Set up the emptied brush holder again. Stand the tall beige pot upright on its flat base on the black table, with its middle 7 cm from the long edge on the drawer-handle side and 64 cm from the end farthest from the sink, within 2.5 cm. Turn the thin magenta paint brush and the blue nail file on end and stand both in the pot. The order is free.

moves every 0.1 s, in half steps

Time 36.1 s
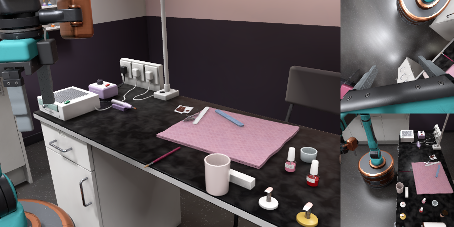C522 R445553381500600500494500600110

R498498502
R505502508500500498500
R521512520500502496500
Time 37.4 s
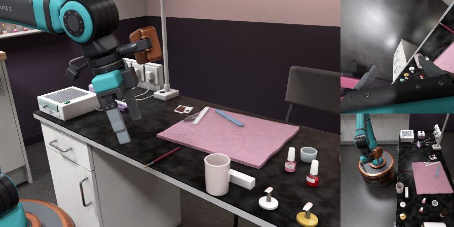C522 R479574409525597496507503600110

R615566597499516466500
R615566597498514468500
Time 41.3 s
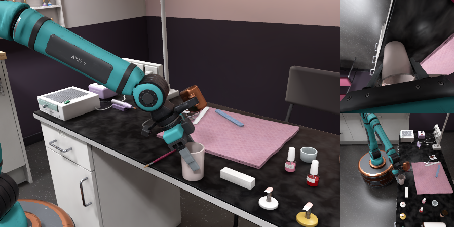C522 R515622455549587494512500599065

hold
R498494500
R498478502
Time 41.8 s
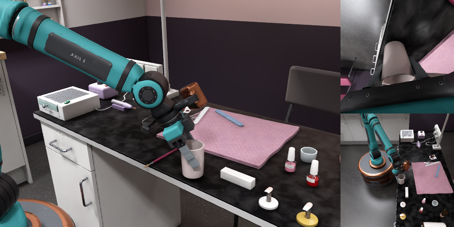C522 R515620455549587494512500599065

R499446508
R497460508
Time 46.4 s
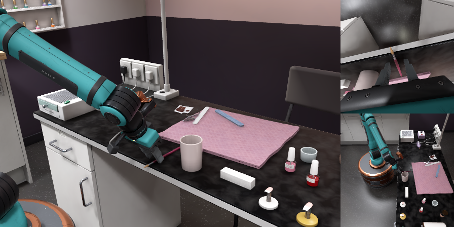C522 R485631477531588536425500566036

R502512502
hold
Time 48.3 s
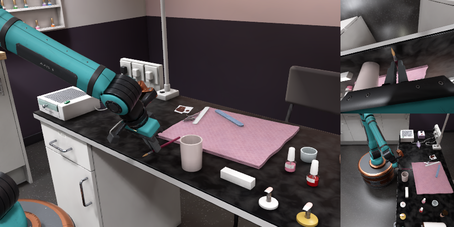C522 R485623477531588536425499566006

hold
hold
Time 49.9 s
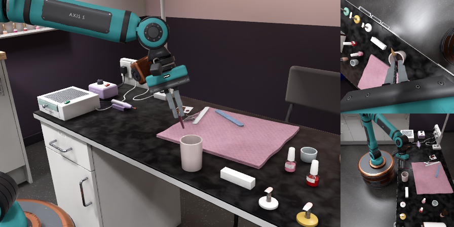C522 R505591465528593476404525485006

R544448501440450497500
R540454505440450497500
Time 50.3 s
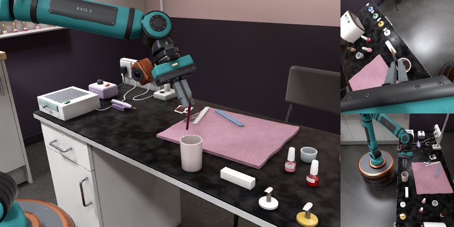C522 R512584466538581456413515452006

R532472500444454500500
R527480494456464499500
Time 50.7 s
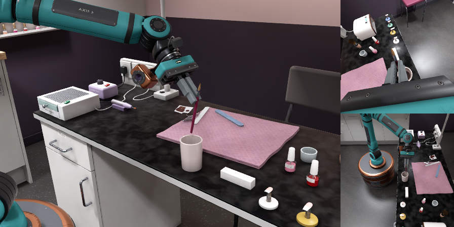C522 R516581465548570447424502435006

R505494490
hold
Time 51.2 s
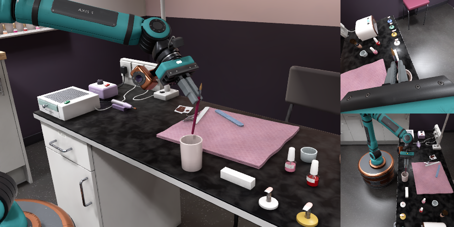C522 R517581464550568446427500432006

R496532496
R496556496500502500500
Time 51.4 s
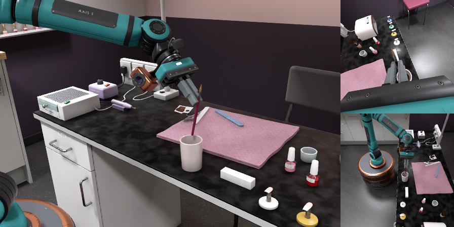C522 R516583464550568446426500432006

R498570498
R498582498
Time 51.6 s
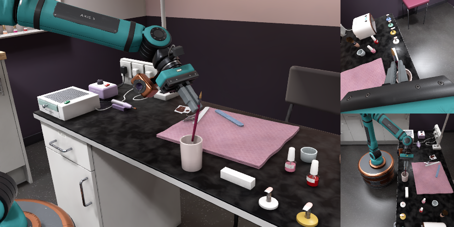C522 R516586464549568446426500433006

R498584500
R498578500
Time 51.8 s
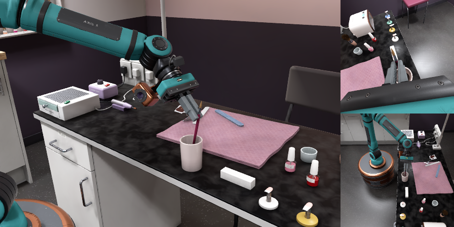C522 R517595464549568446426500433006

R498568500
R498552500
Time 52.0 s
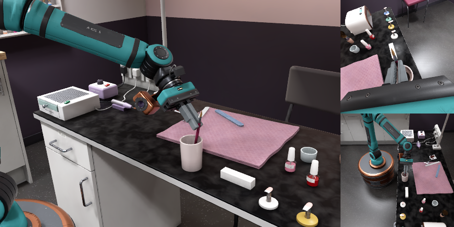C522 R517601464549568446426500433006

R498536500
hold
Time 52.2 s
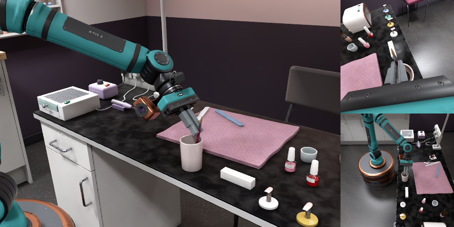C522 R517605464549568446426500433006

R498508500502500500514
hold
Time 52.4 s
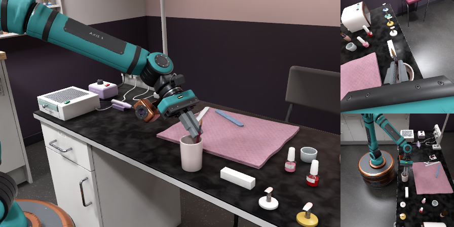C522 R517606464549568446426500433018

hold
hold
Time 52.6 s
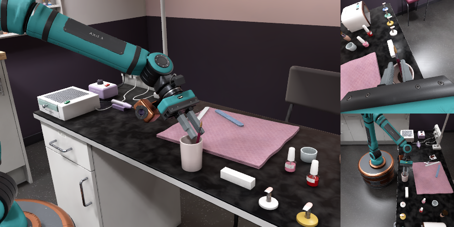C522 R516606464549569446426500433020

hold
hold
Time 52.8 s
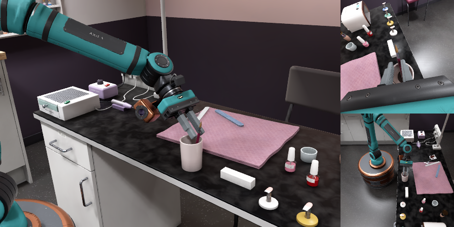C522 R516606464549569446426501433020

R489484511498498500500
R478468524
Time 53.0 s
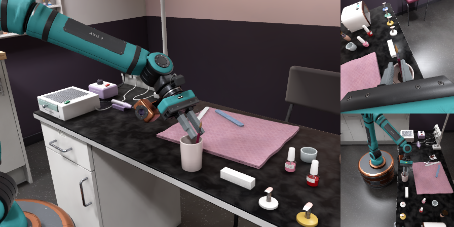C522 R516606464549569446426500433020

R468450552500500502500
R466442576502502502500
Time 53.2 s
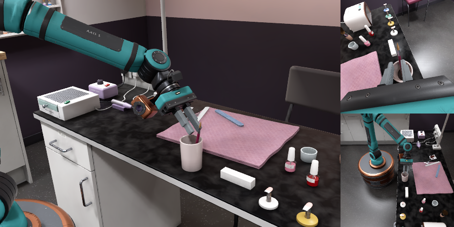C522 R514603467549568446426500432020

R482458601504506502500
R503480621506508504503
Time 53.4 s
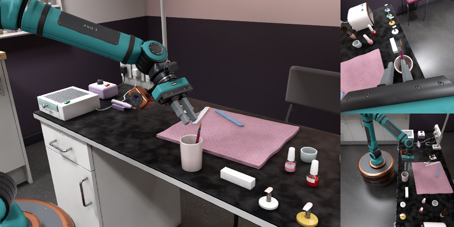C522 R512598474548569446426500433020

R524504630508510505500
R536516635508512505507
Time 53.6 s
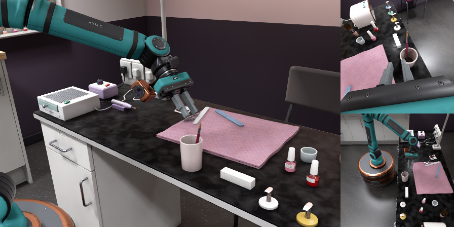C522 R513598484546571446424500435023

R540520635510512505500
R542520636510512507504
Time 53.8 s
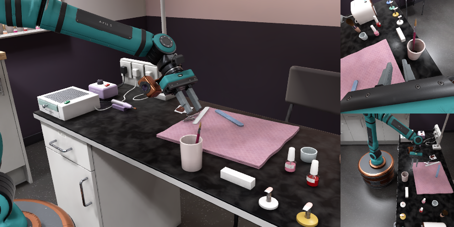C522 R516599495543572446422501438027

R542522636510514507500
R542522636510514507504
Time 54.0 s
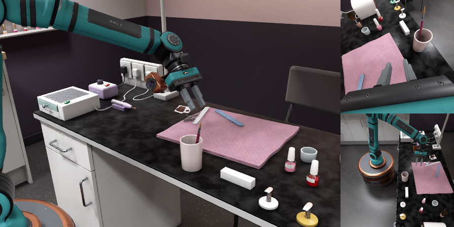C522 R520601506540574446419500441031

R542522636512514507500
R542522636512514507504
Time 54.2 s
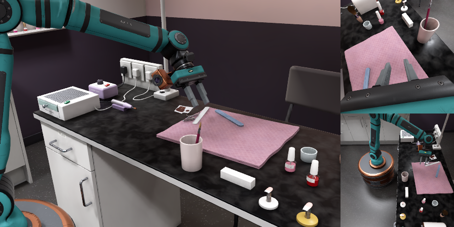C522 R523603517536577447417500444035

R542522636512514507500
R542522636510514507504
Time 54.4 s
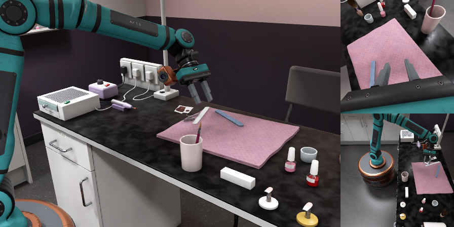C522 R526604525533578447415500447039

R542522634510512505500
R542522634510510505500
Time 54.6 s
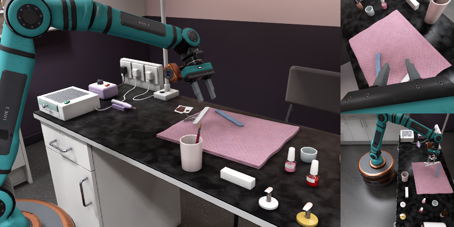C522 R530607539529581448413500451043

R544528630508510505500
R547538620506508504500
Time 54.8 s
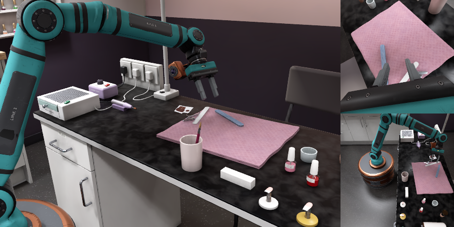C522 R533608547527582449412500453043

R549558590506506502500
R546574554
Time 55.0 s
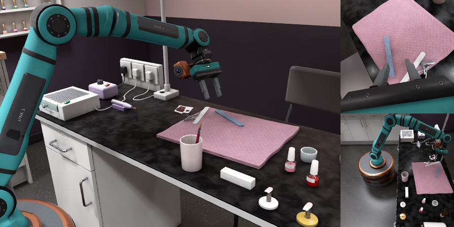C522 R538613559524583450410499456043

R537572517
R525558494
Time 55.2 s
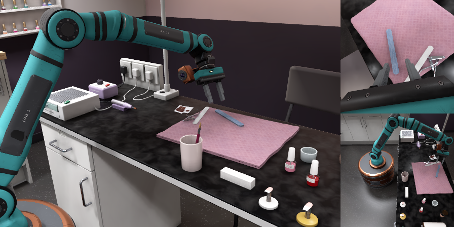C522 R541619561524584450410500456043

R513534489
R505516490500500500500
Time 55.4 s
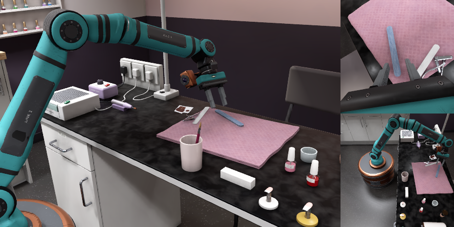C522 R543623560524584451410500456043

hold
R498498498
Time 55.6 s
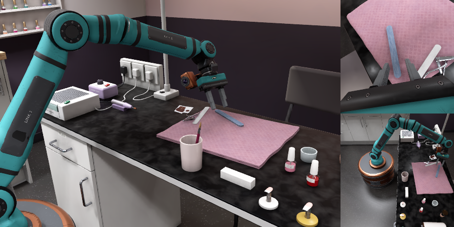C522 R543624560524584450410500456043

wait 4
R498496498
R498496496
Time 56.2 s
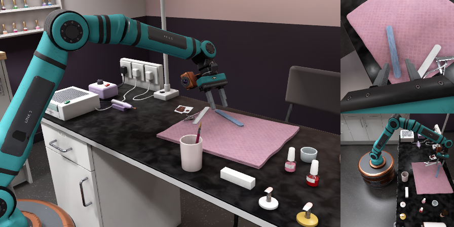C522 R543624560524584450410500456043

hold
hold
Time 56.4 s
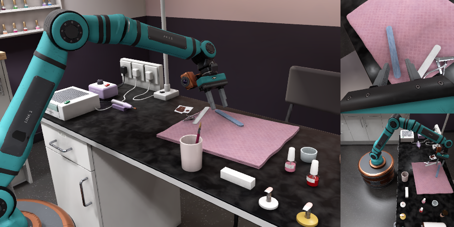C522 R543624560524584450410500456043

hold
R509500489
R518504479
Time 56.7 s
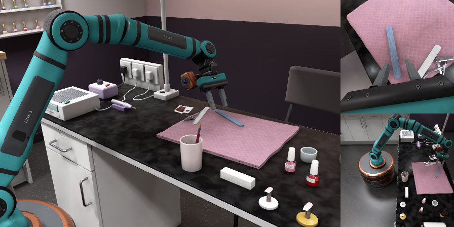C522 R543624560524584450410500456043

R524514476
R520522477
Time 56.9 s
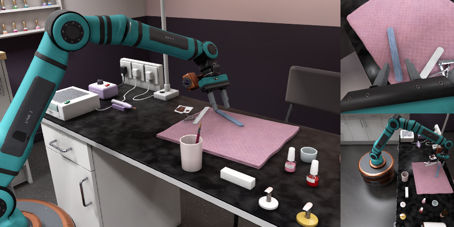C522 R545625558524584451410500456043

R513522485
R505520490
